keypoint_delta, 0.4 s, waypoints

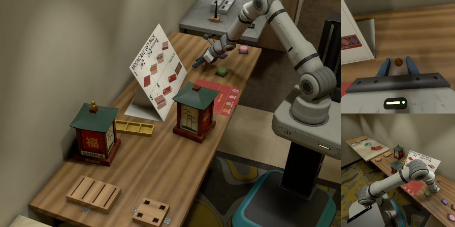R 145 1216 1953, -66 70 26, 37 0 93, 44. Base. Camera 1242, 0 62 78, 100 -1 0

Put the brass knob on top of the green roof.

R495512502501501500501500500 B500500500
